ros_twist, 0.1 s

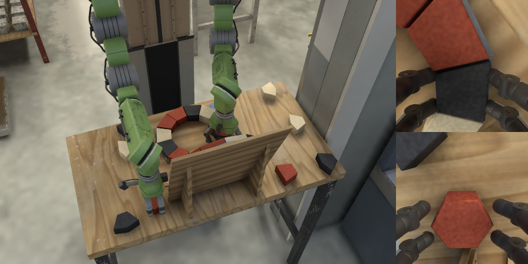R 547 -211 35, 0 0 -100, -100 7 0, 62, tips 18 -39 147, 18 39 147, -18 39 146, -18 -39 147. L 407 80 41, 0 0 -100, 71 70 0, 47, tips 18 31 146, 18 -31 146, -18 -31 146, -18 31 146. Base. Camera 1208 -290 1161, -60 21 -77, 33 94 0

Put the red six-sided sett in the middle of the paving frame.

right_twist: {linear: {x: 0.001, y: 0.000, z: -0.007}, angular: {x: 0.00, y: 0.00, z: 0.00}}
right_gripper: {position: 0.062}
right_thumb: {thumb_x: 0.000, thumb_y: 0.000, thumb_z: 0.000}
right_index: {index_x: 0.000, index_y: 0.000, index_z: 0.000}
right_middle: {middle_x: 0.000, middle_y: 0.000, middle_z: 0.000}
right_ring: {ring_x: 0.000, ring_y: 0.000, ring_z: 0.000}
left_twist: {linear: {x: 0.000, y: 0.000, z: 0.000}, angular: {x: 0.00, y: 0.00, z: 0.00}}
left_gripper: {position: 0.032}
left_thumb: {thumb_x: 0.000, thumb_y: 0.000, thumb_z: 0.000}
left_index: {index_x: 0.000, index_y: 0.000, index_z: 0.000}
left_middle: {middle_x: 0.000, middle_y: 0.000, middle_z: 0.000}
left_ring: {ring_x: 0.000, ring_y: 0.000, ring_z: 0.000}
cmd_vel: {linear: {x: 0.000, y: 0.000}, angular: {z: 0.00}}
